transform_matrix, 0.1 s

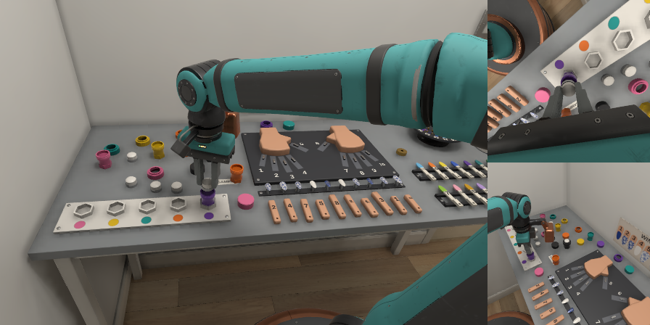R 306 335 83, 0 0 -100, 18 98 0, 24. Camera -226 234 527, 81 3 -59, 8 -100 5
matrix: -0.983 0.184 -0.002 0.306 0.184 0.983 -0.002 0.335 0.001 -0.002 -1.000 0.083; gripper: 0.024

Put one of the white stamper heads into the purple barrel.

matrix: -0.983 0.184 0.000 0.307 0.184 0.983 -0.001 0.336 0.000 -0.001 -1.000 0.071; gripper: 0.021
